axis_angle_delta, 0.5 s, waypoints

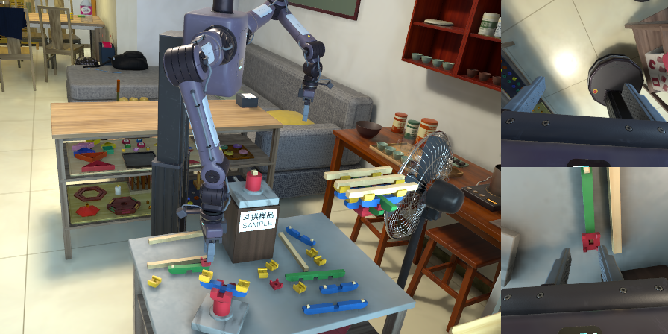R 160 -507 71, -1 1 -100, -39 92 2, 38. L 397 331 290, 0 0 -100, 0 -100 0, 110. Base. Camera 357 -1580 854, -8 91 -41, 99 14 10

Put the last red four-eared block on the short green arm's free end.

right position: 9.6 -3.0 1.1; rotation: -0.06 -0.08 0.99 5.7; gripper: 4.4
left position: 0.1 -0.1 0.0
base: 0.0 0.0 0.0
